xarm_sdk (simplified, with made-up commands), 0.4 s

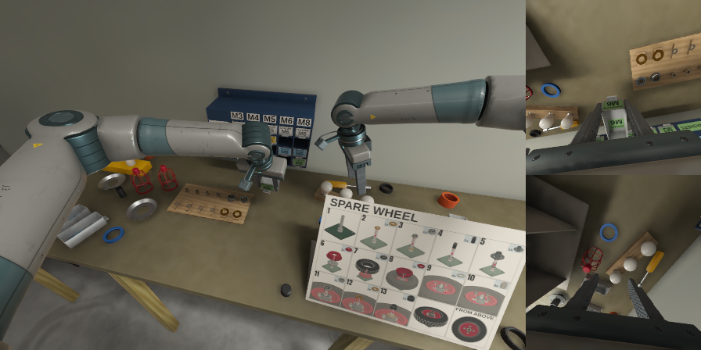R 610 -347 169, -2 -35 -94, 100 -5 0, 68. L 649 -66 141, 40 -16 -90, 37 93 0, 51. Base. Head -5 40. Camera 142 -9 618, 76 -6 -65, -8 -100 0
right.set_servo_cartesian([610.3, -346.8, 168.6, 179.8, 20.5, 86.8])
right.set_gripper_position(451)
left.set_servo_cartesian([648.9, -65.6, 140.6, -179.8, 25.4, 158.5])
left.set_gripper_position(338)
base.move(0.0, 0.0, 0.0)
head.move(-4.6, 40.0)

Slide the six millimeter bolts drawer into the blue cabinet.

right.set_servo_cartesian([575.9, -470.5, 146.8, 180.0, 16.7, 49.9])
left.set_servo_cartesian([675.9, -100.4, 129.1, -179.7, 26.4, 158.8])
left.set_gripper_position(265)
base.move(-0.1, 0.0, 0.0)
